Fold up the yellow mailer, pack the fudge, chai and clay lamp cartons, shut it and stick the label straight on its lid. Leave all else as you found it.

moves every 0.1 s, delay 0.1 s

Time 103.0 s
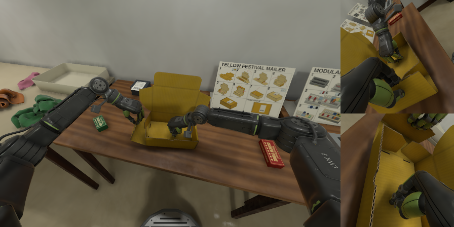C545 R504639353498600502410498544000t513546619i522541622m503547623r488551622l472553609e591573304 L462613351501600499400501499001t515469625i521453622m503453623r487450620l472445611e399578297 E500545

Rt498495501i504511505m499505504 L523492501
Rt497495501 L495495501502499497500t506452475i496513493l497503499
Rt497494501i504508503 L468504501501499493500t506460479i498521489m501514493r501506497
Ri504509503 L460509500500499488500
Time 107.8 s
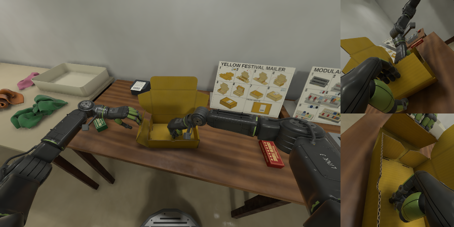C545 R504642351499600501410499543000t513545618i523544624m503547623r488551622l472553609e589574304 L455621354556583501417556498047t515485624i521423625m504422625r487422621l472419609e396593285 E500545

Rm498507505 L528497500500500503500i500498500
L528501500500500503500e506500506
L527504500500500503500
L526509499500500503500
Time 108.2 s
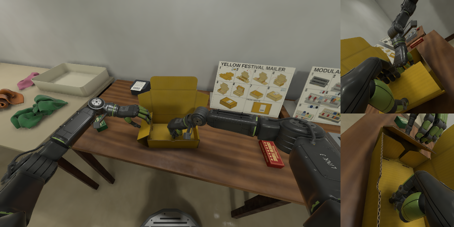C545 R504641352499600501410498543000t513545618i523544624m503547624r488551622l472553609e589574304 L466620355552585501415552498049t516486624i521421625m504422625r487422621l472419609e398593288 E500545

L525515499501500503500
L520519499506500506500t499500501i500501500
L516523498511499509500
L512525497514499509500t498505502
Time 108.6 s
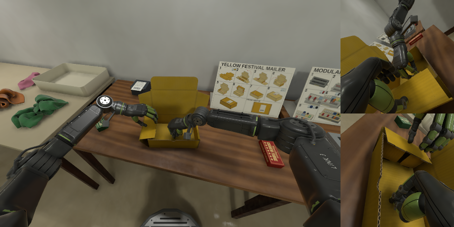C545 R504641352499600502410499544000t513545618i523545624m503547624r488551622l472553609e590574305 L474621356544589508410545500042t517479623i521421625m504422625r487422621l472419609e399592290 E500545

L509527497515499509500t497510503
L507528498516499507500t499515503
Rt498497501i501505501 L505528499517499506500t501520504
Rt499505498i500499499m498504502 L503529500517499505500t504525505
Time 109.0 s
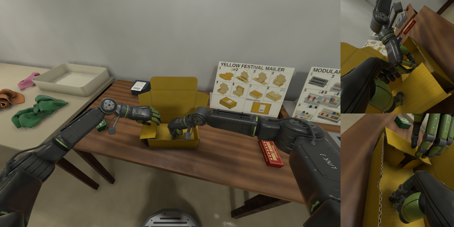C545 R504641353499600502410498544000t511541619i524549625m502549625r488551622l472553609e589574305 L475623356532589532405532507032t509469620i521422625m504422625r487422621l472419609e394593286 E500545

Rt501520491i498490496m499500500 L502529500516498504500t508528505e494510483
Rt503533481i497483491m499496498 L501529500515498504500t512531504
Rt502525486i497490494m499497499 L499529501514499504500t516531503
Rt500514492i500497498m499498501 L498526502507499502500t525529503
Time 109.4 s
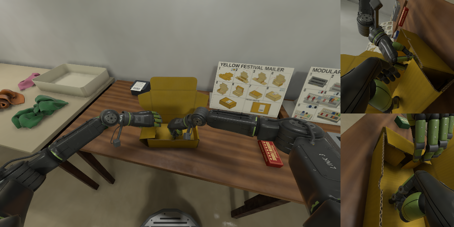C545 R504642352499600502410498543000t512549617i521542622m502550624r487551622l472553609e589575306 L476625356526577558403523513042t497479622i521422625m504422625r487422621l472419609e391595280 E500545

Rt500505497i504500501m499500502
Rt500498500i505505502m499500503 L499516502496501499500t534506502
Rt497491503i502509504m498504505 Lt531491502
Rm498506505 Lt528482502
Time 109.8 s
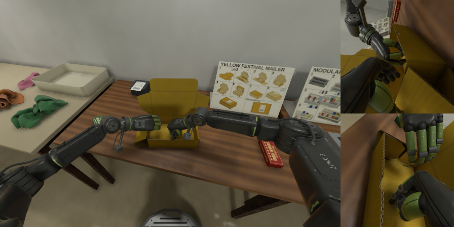C545 R504642352499600501410499544000t513548617i523542622m502549623r488551622l472553609e590574304 L475629357523575562403519513075t506511622i521422625m504422625r487422621l472419609e391596278 E500545

Lt515481500
Rt497494502 Lt508481500
Ri503507502 Lt503484499
Lt500488499
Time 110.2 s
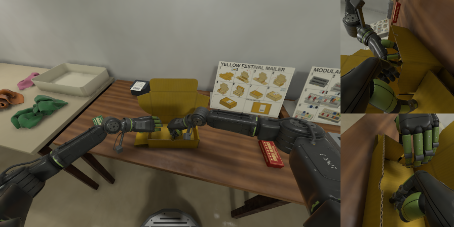C545 R504642351499600502410499543000t512545618i523545624m502548624r488551622l472553609e589574304 L476631356524576560403520513053t533490624i521422625m504422625r487422621l472419609e391597277 E500545

Lt497491500
Lt495495500
Lt494498501
Lt493500501
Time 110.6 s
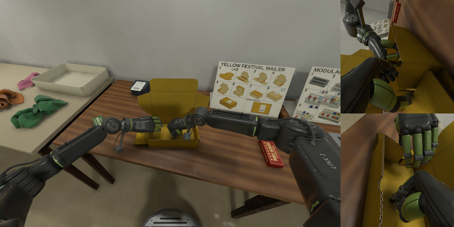C545 R504642351499600501410499543000t512544618i523545624m502548623r488551622l472553609e589574304 L476631355524576560403521513043t530480624i521422625m504422625r487422621l472419609e392597277 E500545

Lt493502501
Lt492503500
Ri503507503 Lt490503500
Lt491504500
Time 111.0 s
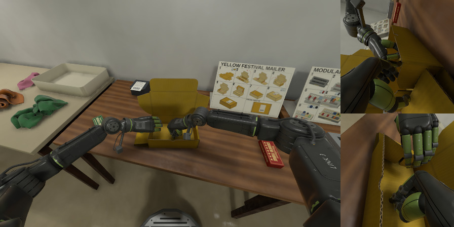C545 R504642351499600502410499543000t512544618i523545624m502548623r488551622l472553609e589574304 L476631355525576560403521513044t519481624i521422625m504422625r487422621l472419609e391597277 E500545

Lt493503500
Lt497503500
hold
Lt501502500
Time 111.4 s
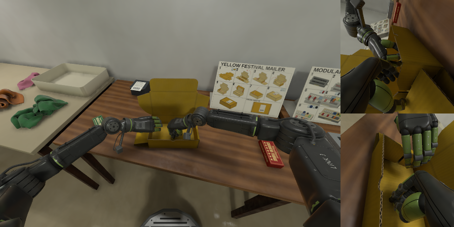C545 R504642351499600501410498544000t512544618i524546624m502548624r488551622l472553609e589574304 L476631356524576560403521513047t511484624i521422625m504422625r487422621l472419609e391597277 E500545

L499495500497500499500t502513500i500490500m500489500r500489500l500491500
Ri502506502 L497483501489502496500t503528498i500478500m500477500r500478501l500484497
L495473501483503495500t504535495i500478500m500474500r500475500l500481494
L495470500481504494500t505530492l500489495
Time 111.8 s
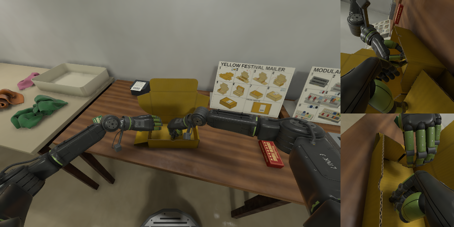C545 R504642352499600501410498544000t512544618i524546624m502548624r488551622l472553609e589574304 L475628356527580554404524512069t512496624i521412626m504412625r487411622l472409609e391596279 E500545

L492472500481504492500i500492499r500491499l500492496
Ri502505502 L486476500483504488500t503506496r500497500
L480480500485504485500t500493504
L477483500487504483500t499488506
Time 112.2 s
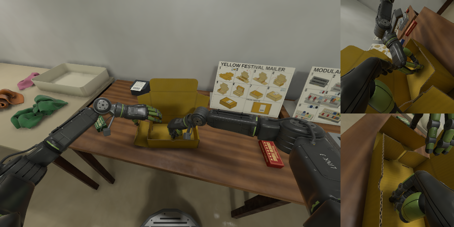C545 R504642351499600501410498543000t512543618i524546624m502548624r488551622l472553609e589574304 L470616355543586527410542509096t517525617i521396625m504394625r487393621l472397603e392592283 E500545

L476487500488504482500
L476492500488504481500t499493502
Ri501505502 L476499500489503481500
Rt498496501 L475506501490502481500
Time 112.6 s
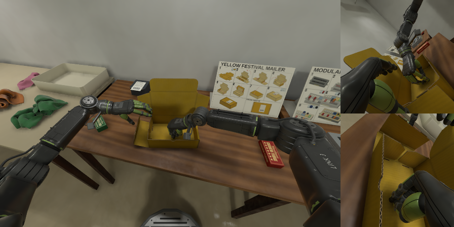C545 R504642351499600501410498543000t512543618i523546624m502548624r488551622l472553609e589574304 L461610354566574509425566504096t515512623i521396625m504394625r487393622l472396602e395595283 E500545

L479509501493501484500
L490506500497501492500
hold
hold
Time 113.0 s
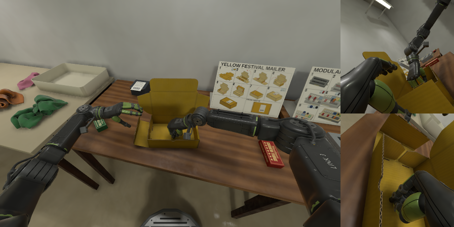C545 R504642351499600501410499543000t512542619i523546624m502548624r488551622l472553609e589574304 L454612354579561502439579499096t515512622i521396625m504394625r487393622l472396602e398597284 E500545

hold
Ri501504501
hold
hold
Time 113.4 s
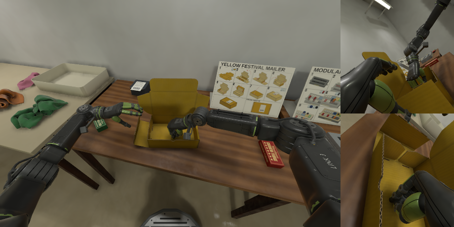C545 R504642351499600501410498543000t512542619i523547624m502548624r488551622l472553609e589574304 L454612354579562502438579499096t515512622i521396625m504394625r487393622l472396602e398597284 E500545

hold
Ri501503501
hold
Rt498498501i500502501
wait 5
Ri500502501
hold
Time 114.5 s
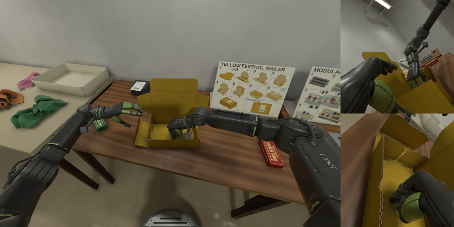C545 R504642351499600501410498543000t511542619i523547624m502548624r488551622l472553609e589574304 L454612354579562502438579499096t515512622i521396625m504394625r487393622l472396602e398597284 E500545

hold
hold
Ri500502500
hold
Ri500501500
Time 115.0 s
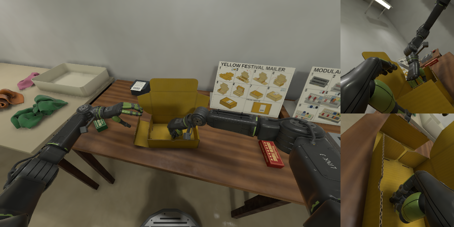C545 R504642351499600501410498543000t511541619i522546624m502547624r488551622l472553609e589574304 L454612354579562502438579499096t515512622i521396625m504394625r487393622l472396602e398597284 E500545

hold
hold
hold
hold
Rt499498500
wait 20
L504513501
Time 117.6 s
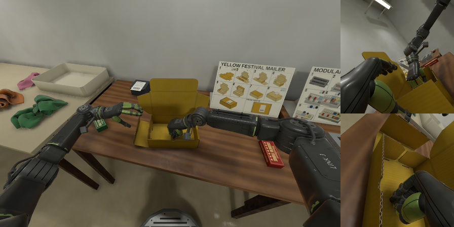C545 R504642351499600501410498543000t511541619i522547624m502547624r488551622l472553609e589574304 L454612354579562502438579499096t515512622i521396625m504394625r487393622l472396602e398597284 E500545

L507527502e510506504
Rt498499501 L510531501499500500500e512507505
L510526501e512506504
L512520500500500500500
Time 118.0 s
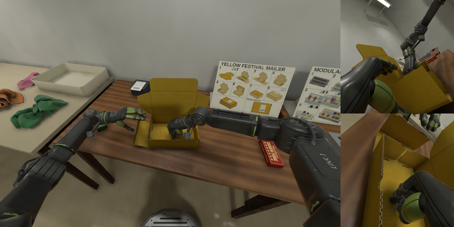C545 R504641351499600501410498543000t511541619i522547624m502547624r488551622l472553609e589574304 L457624355579562501438579498096t515512622i521396625m504394625r487393622l472396602e403600286 E500545

L513512500
L516503499
L518494499
Rt499498500 L517486500
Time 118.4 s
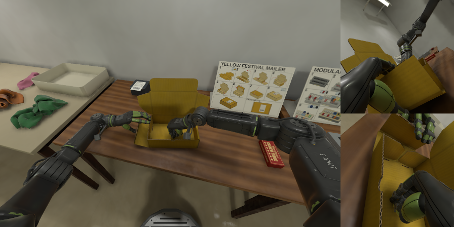C545 R504641351499600501410498543000t511541619i522547624m502547624r488551622l472553609e589574304 L464626355579562502438579499096t515512622i521396625m504394625r487393622l472396602e406602286 E500545

L516482500500499502500
L519482500500499505500
L522485500500500507500
L525488500500500510500
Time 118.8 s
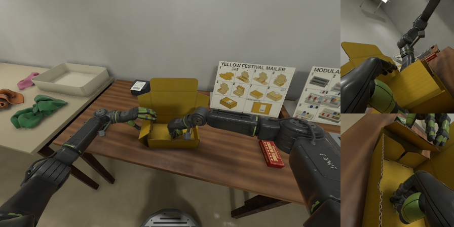C545 R504641351499600501410498543000t511541619i522547624m502547624r488551622l472553609e589574304 L472620355575567502433575498096t515513622i521396625m504394625r487393622l472396602e404601286 E500545

L525492500500500511500t500498500e497490507
L516495500500500507500t500496501
Lt500495501
L501499499t500494502
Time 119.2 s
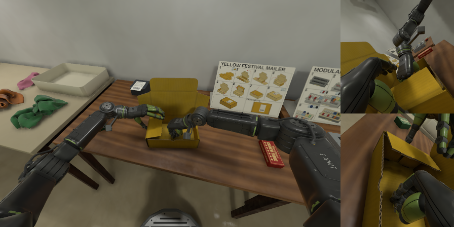C545 R504641351499600501410498543000t511541619i522547624m502547624r488551622l472553609e589574304 L478619355567574502426567498096t515513622i521396625m504394625r487393622l472396602e403598288 E500545

Lt500493502
hold
hold
Lt500497500
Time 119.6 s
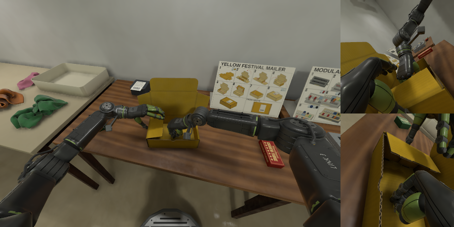C545 R504641351499600501410498543000t511541619i522547624m502547624r488551622l472553609e589574304 L478618355567574502426567498096t515510623i521396625m504394625r487393622l472396602e403598288 E500545

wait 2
Lt500498501
hold
Lt500497501
hold
Lt500498500
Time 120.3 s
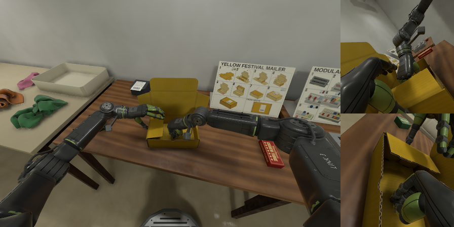C545 R504641351499600501410498543000t511541619i522547624m502547624r488551622l472553609e589574304 L478618355567574502426567498096t515510623i521396625m504394625r487393622l472396602e403598288 E500545

hold
hold
hold
hold
Rt498499501
hold
hold
hold
hold
Rt499499500
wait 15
Lt501498500
hold
hold
Rt499498500
Lt500499501
hold
hold
Rt499499501
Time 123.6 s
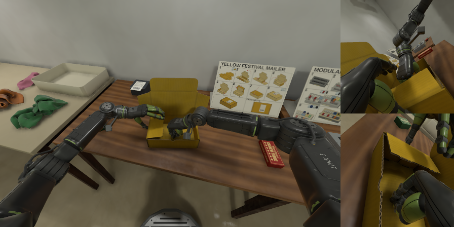C545 R504641351499600501410498543000t511540619i522547624m502547624r488551622l472553609e589574304 L478618355567574502426567498096t516510623i521396625m504394625r487393622l472396602e403598288 E500545

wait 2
L501501500500500501500t500493502i500512500m500512500r500512500l500509505
L501502500500500503500t499494501
L501503500500500504500t499495501i500512500m500512500r500511500l500509504
L501503500500500504500i500511499m500512500r500511500l500509503
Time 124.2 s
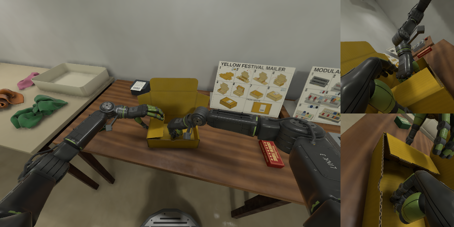C545 R504641351499600501410498543000t511540619i522547624m502547624r488551622l472553609e589574304 L478619355566576502425566498087t516507624i521406626m504403625r487403622l472403606e403597288 E500545

L500502499500500504500i500513500m500512500r500512500l500509502
L500502499500500504500i500506500m500512500r500511500l500509501
L500503500500500505500i500505500m500505500r500505500l500507500
L500502500500500505500t500498500i500501500m500501500r500506500l500506500
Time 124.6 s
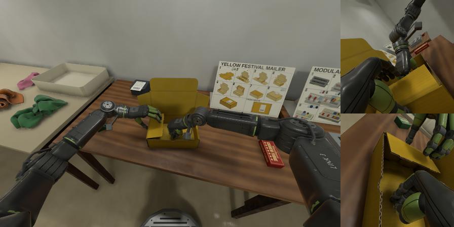C545 R504641351499600501410498543000t511540619i522547624m502547624r488551622l472553609e589574304 L477621355560580501420560498072t515505624i521419625m504419625r487417622l473415609e403596289 E500545

L501503500500500505500t501490502i500504500m500499500r500506500l500505500
L502504499501500506500i500503500
L502504499505500509500t500491501i500504500m500501500r500503500l500503500
L502505498509499511500t500494500i500502500
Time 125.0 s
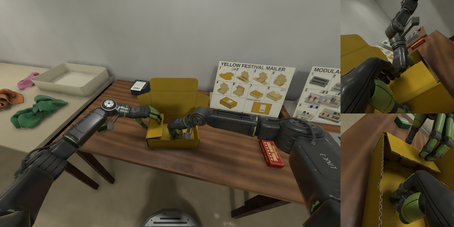C545 R504641351499600501410498543000t511540619i522547624m502547624r488551622l472553609e589574304 L477623355552585503415552499063t515499625i521422625m504418625r487423622l473421609e401594290 E500545

L502507498512499511500m500502500r500501500
L501509498513499511500t500496500i500502500m500503500r500502500l500502500
L501509498514498510500t500496500i500503500m500503500r500503500l500503500
L500507498515497508500t500496500i500504500m500503500r500504500l500503500
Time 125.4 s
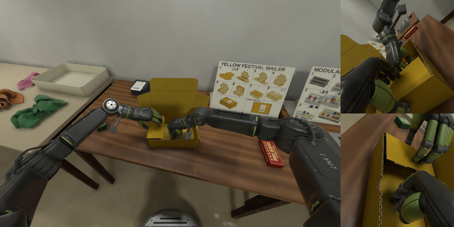C545 R504641351499600501410498543000t511540619i522547624m502547624r488551622l472553609e589574304 L477626355537591519407537505057t515494625i521424625m504421625r487425622l473423609e397593287 E500545

L499507499516498507500t500496500i500504500m500503500l500503500e488498490
L498507500517498506500t500495500i500504500m500503500r500503500l500503500
Rt499500500 L498506499516498504500t500495500i500504500m500504500r500503500l500504500
L499505499515499502500t500495500i500504500r500504500
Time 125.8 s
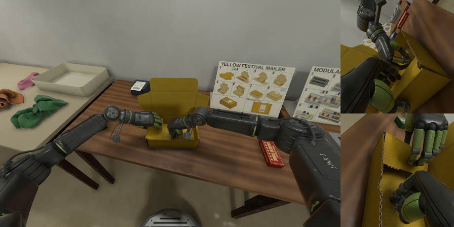C545 R504641351499600501410498543000t511540619i522547624m502547624r488551622l472553609e589574304 L476629355528587540404527509050t515491625i521428625m504424625r487429622l473427609e394593284 E500545

L499505500515499502500t500494499i500506499m500505499r500505500l500505500
L500505500514499502500t500494499i500507499m500505500r500505500l500505500
L500503500508499501500t500494499i500508499m500505500r500505500l500505500
Lt500494499i500508499m500504500r500504500l500504500
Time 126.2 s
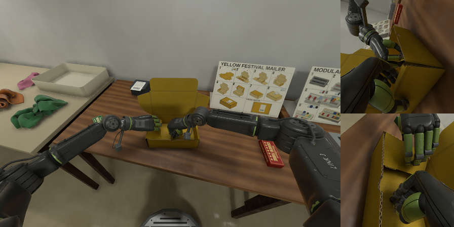C545 R504641352499600501410498543000t511541619i522547624m502548624r488551622l472553609e589574304 L476631355525576560403521513041t515487624i521430625m504430625r487435622l473433609e390595278 E500545

Lt500492500i500509499m500504500r500504500l500504500
Lm500504500r500503500
Lt500494500r500503500l500503500
Rt498499501m498507504 Lt500497500m500501500
